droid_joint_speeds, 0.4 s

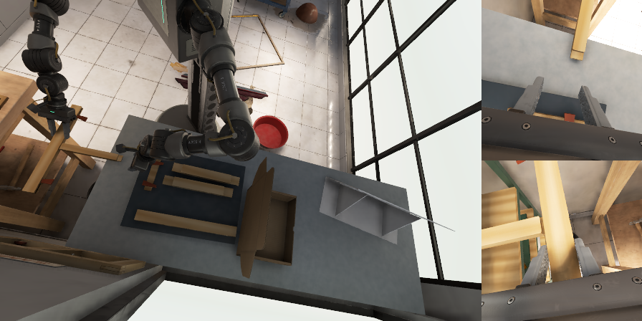R joints 72 -2 -106 60 -32 -16 -82, 642 100 867, 41 44 -80, 73 -68 0, 40. L joints 79 76 -108 119 -34 -12 -101, 447 380 931, 37 -34 -86, -68 -73 -1, 55. Torso joints 823. Base. Camera 441 793 1803, -39 -21 -90, -80 56 21

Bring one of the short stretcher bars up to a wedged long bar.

[0.00, 0.00, 0.00, 0.00, 0.00, 0.00, 0.00, 1.00, -0.04, 0.53, 0.03, 0.00, -0.18, 0.28, -0.42, 0.50, 0.000, 0.000, 0.000, 0.000]
